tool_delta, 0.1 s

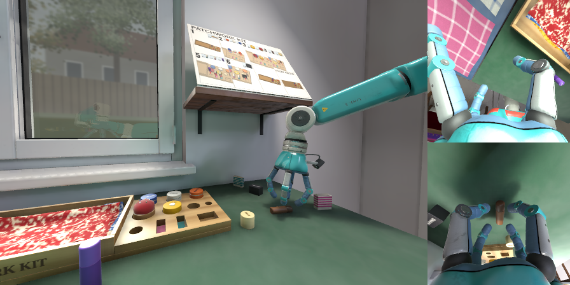R 199 165 388, -17 99 -2, -56 -11 -82, 44, tips 0 -29 123, 29 0 123, 0 28 123, -28 0 123. L -415 19 55, -1 100 0, -14 0 99, 67, tips 0 40 124, 96 0 109, 0 -40 123, -96 0 109. Base. Head -36 2. Camera 987, 0 4 100, 100 0 0

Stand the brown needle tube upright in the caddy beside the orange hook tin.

R501501505499499500501t500499500i501500500m500500500r500500500 L500500500500500500499t500500500i500500500m500500500r500500500
